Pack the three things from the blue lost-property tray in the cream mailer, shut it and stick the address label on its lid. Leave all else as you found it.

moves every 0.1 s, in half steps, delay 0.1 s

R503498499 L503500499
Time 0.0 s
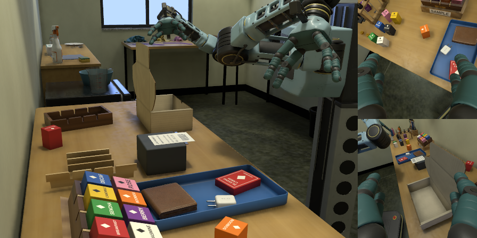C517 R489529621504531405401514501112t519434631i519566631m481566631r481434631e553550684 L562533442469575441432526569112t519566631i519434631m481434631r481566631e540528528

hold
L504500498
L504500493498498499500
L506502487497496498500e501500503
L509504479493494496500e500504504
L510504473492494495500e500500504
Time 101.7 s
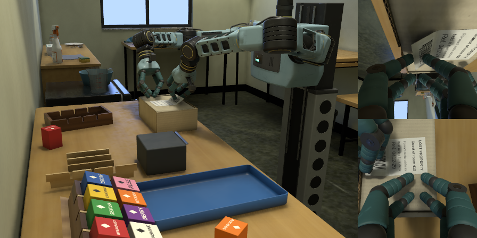C517 R475580599517585450407498463009t519487631i519513631m481512631r481487631e510539688 L499579595476582552407496464011t518515631i519488630m481490629r481510629e571519519

R502512501 L498502499505500484500t500496499i500500499m500499500r500501500
L495506497508500477500t500497499i500498500
L495510497511498472500t500498500i500497501m500497501r500503501
L495512497510498473500m500497501r500503501
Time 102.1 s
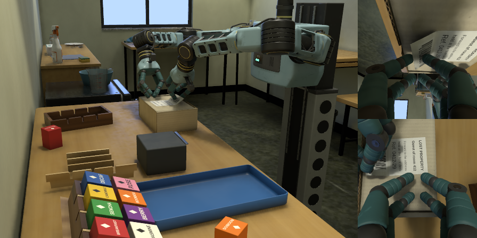C517 R475580599517585450407498463009t519487631i519513631m481512631r481487631e510539688 L499579595482582555407504464013t518515630i519486630m481490629r481510629e570521519

R500512500m500506502 L497514501510500478500t501497499i500503499m500501500r500499500
L496510500505500484500t501497499r500499500
Lt500502501i500500501m500496501r500504501
Rm500507502
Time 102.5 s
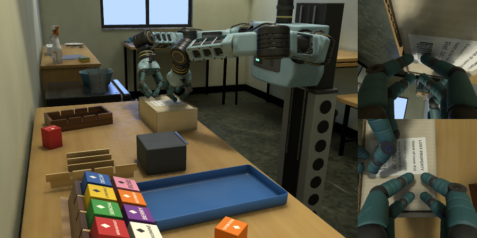C517 R475580599517585450407498463009t519487631i519513631m481512631r481487631e510539688 L499580594491581558408516464008t518512630i519487630m481490630r481510630e567524521

Lt501504502
Lt501505502
R500500500500500500500r500497501 L500500500t501505502
hold
Lt501506502
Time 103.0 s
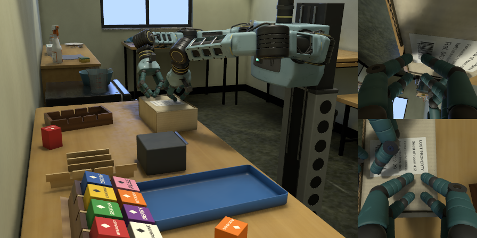C517 R475580599517585451407498463009t519487631i519513631m481513631r481488631e510539688 L499580594492581558408517464012t518513630i519485631m481485631r481515631e567524522

L500502500
Rr500498500 Lt501507502
Rm500505501
R500492500m500504501r500500499 L499498497498500506500
R499478502r500501500 L500494496496500514500
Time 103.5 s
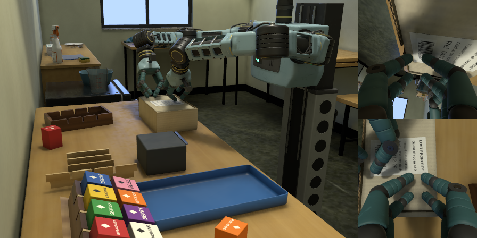C517 R475580599517585451407498463009t519487631i519513631m481515632r481485632e510539688 L499580595492581558408517464013t519514631i519485631m481485631r481515631e567524522

R496452528m500501500r500502500 L497494493494498520500t500506502
R493426569m500497499 L494496494493498522500
R500418614m500496499 L492504495494500517500
R512426643m500496499 L494516498496500509500t499497499
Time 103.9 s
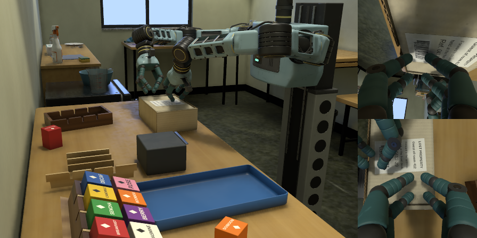C517 R474574602517585450407498464009t519487631i519513631m481517632r481487631e510537691 L498579593485581556407509463018t519520633i519485631m481485631r481515631e569523520

R528440656 L499520502497500505500t499495499
R536448659 L503516502497500508500t500496499
R531462625 L507514504494500513500t501497499
R520478577 L507512504494500517500
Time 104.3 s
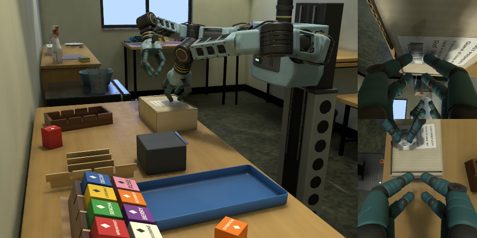C517 R477563626516585450407497464009t519487631i519513631m481514631r481487631e516534710 L496580593480582554407502463015t518517631i519485631m481485631r481515631e569522519

R510492533 L507510504494500513500
L504508500497500508500t501498500
L500502500i500498501
L497492498501500498500t500499500i500497501
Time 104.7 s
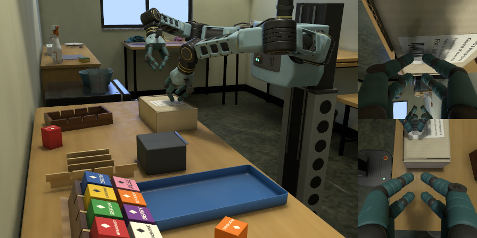C517 R479561636517585450407497464009t519487631i519513631m481513631r481487631e520534717 L497581593474582551407493463011t519515631i519487630m481485631r481515631e571520519

L487488494502500497500
L475490491503500495500i500497501
L476500489t500501500i500500501
L485514493500500500500
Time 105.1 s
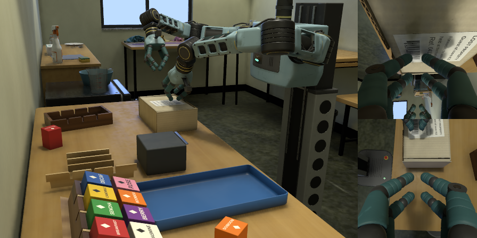C517 R479561636517585450407498463009t519487631i519513631m481513631r481487631e520534717 L495579593475582552407495463013t519514631i519484631m481485631r481515631e570521519

R503498499 L495516497500500500500i500501500
L499512497503500495500
L498512496506500487500
L495510497507500481500
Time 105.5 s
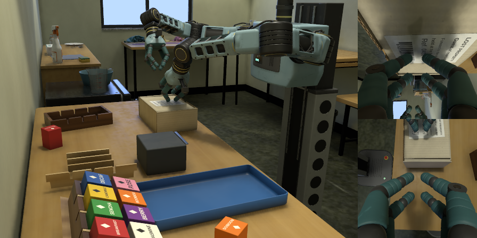C517 R480560636517585450407497463009t519487631i519513631m481513631r481487631e520534717 L493580592477582553407497463014t519515631i519485631m481485631r481515631e568523520

L497510498506500483500t500501501
hold
L506498502500500500500t501503502
L509484504496500509500t501504502
